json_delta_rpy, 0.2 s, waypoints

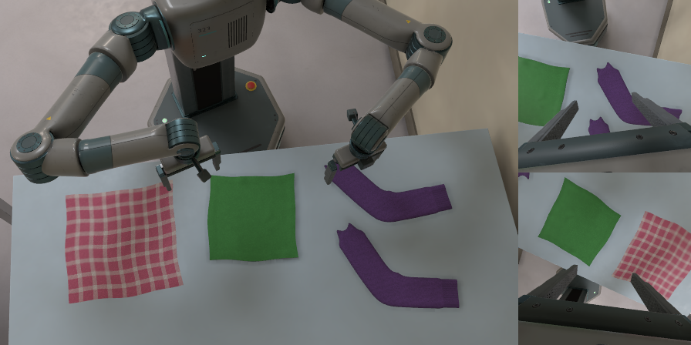R 463 -243 1013, 0 0 -100, 0 -100 0, 128. L 608 174 942, 0 0 -100, 0 100 0, 128. Base. Camera 976 -338 2430, -30 17 -94, 43 90 3

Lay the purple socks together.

{"right": {"position": {"x": 0.0, "y": -0.2, "z": 0.0}}, "left": {"position": {"x": 0.0, "y": -0.1, "z": 0.1}, "rotation": {"roll": 0.0, "pitch": -0.1, "yaw": 0.0}}, "base": {"forward": 45.4, "left": 34.4, "turn_left": -2.8}}
